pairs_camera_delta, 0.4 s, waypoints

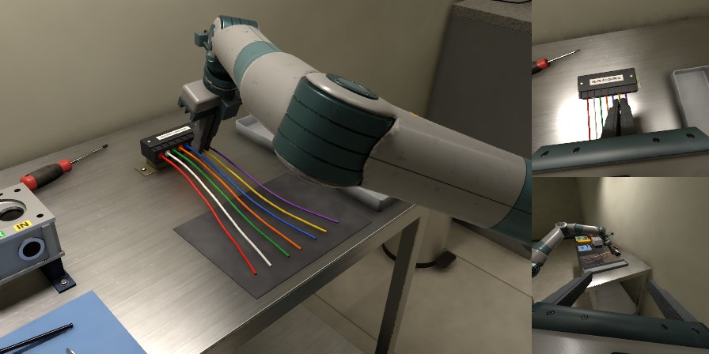R 593 -424 1103, -92 39 -5, -24 -44 87, 128. L -127 -62 990, -30 59 75, 73 -36 58, 4. Base. Camera 542, 3 -84 -55

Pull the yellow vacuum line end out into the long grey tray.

R: position x=+0 y=+0 z=+1 | L: position x=-7 y=-3 z=+8 rotation rx=+0.4 ry=-0.2 rz=+0.3 grip=+3 | base forward=+0 left=+0 turn_left=+0.0
